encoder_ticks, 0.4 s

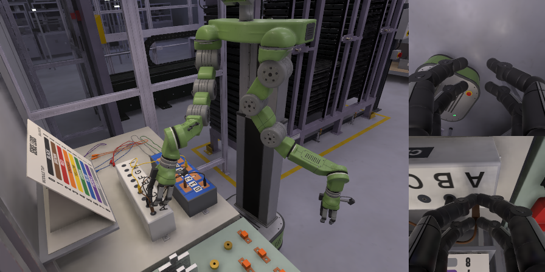R joints -36 44 11 52 17 -107 -14, 653 128 967, 42 -6 -90, 14 99 0, 0, tips 18 -5 146, 18 6 146, -18 6 147, -18 -10 147. L joints 105 -30 54 50 155 87 -103, 4 490 669, 0 1 -100, 89 47 0, 24, tips 18 20 146, 18 -20 147, -18 -20 147, -18 20 147. Torso joints 742. Base. Camera 920 747 1586, -55 -67 -49, -75 66 -6
1638,2544,2176,2644,2242,826,1890,0,18,-5,146,18,6,146,-18,6,147,-18,-10,147,3242,1709,2658,2612,3810,3035,881,24,18,20,146,18,-20,147,-18,-20,147,-18,20,147,742,0,0,2048

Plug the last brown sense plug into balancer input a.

1639,2546,2170,2638,2237,837,1886,0,18,5,142,18,-8,140,-18,-8,140,-18,5,140,3240,1709,2658,2613,3809,3035,883,23,18,20,146,18,-20,147,-18,-20,147,-18,19,147,742,0,0,2048
